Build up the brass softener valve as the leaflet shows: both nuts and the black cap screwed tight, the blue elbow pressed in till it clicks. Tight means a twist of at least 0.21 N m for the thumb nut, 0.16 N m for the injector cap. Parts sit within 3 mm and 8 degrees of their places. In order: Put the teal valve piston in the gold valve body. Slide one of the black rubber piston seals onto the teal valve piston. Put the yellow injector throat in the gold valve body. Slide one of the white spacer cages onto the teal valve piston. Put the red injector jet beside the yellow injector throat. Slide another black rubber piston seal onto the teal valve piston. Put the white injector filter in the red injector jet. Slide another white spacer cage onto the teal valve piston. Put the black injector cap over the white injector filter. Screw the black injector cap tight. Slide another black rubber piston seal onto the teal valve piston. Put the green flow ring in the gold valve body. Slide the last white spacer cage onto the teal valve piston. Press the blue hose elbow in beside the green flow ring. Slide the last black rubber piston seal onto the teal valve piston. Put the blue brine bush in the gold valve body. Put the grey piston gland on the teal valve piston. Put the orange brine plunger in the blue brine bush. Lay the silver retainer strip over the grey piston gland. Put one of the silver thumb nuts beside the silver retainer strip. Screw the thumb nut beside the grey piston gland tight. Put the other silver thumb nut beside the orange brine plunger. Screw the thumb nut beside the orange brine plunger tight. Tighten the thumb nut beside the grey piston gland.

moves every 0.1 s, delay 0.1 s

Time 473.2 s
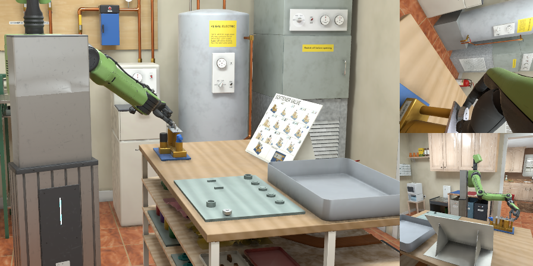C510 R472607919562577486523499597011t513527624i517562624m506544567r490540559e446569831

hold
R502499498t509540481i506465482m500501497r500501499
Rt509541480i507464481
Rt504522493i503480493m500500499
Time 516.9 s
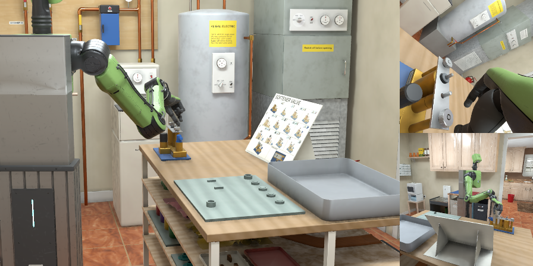C510 R482600886549587509515481597019t515523624i515570625m507544574r490540566e460588789

R496501500499487488500
R496502499499487488500
R496502499499487488500
R496502499498487487500
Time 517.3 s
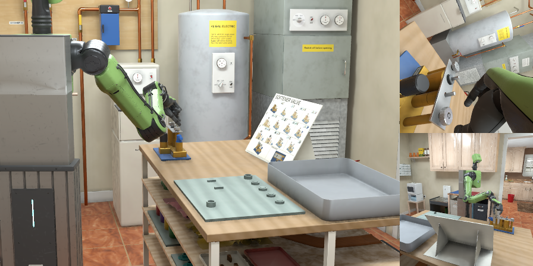C510 R481600887561577518492483598021t515521624i515572625m506544574r490540566e460590785

R495502500498487487500
R495503500499487487500
R495503499499488487500
R495503498499488487500
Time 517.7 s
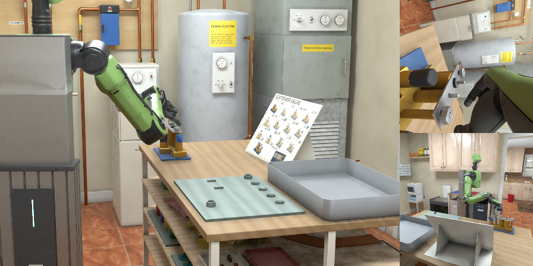C510 R480601887570565529471488595021t515521624i515572625m506544574r490540566e460592780

R495504497499488487500
R497506497499489487500
R499506497499491489500
R500505497499494492500
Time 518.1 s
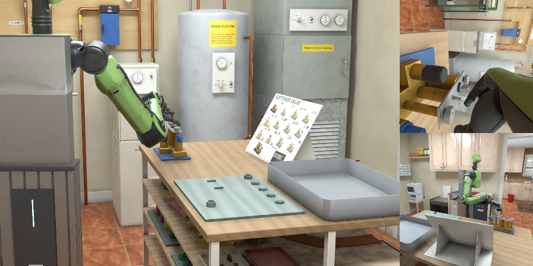C510 R479602886576551541454497589021t515521624i515572625m506544574r490540566e461593775

R500503498499497496500
hold
hold
R500505500
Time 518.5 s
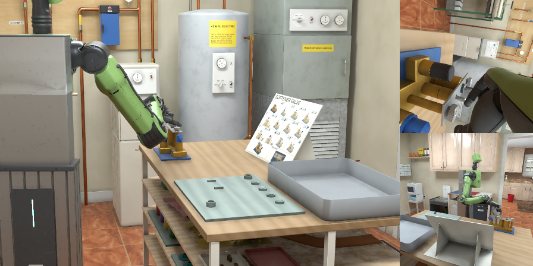C510 R479603886577547543450501587021t515521624i515572625m506544574r490540566e461593774

R500509500499500501500
R500509499
R500507500500500501500
R500506500500500501500
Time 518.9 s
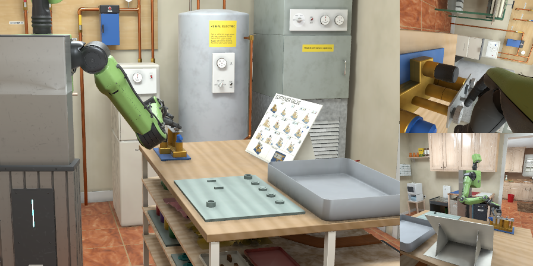C510 R479606886576549543450501587021t515521624i515572625m506544574r490540566e461593773

R499504500t500504500i500497500
R499502499t500505500
Rt500505500i500497500
R500500500t500504500i500497500
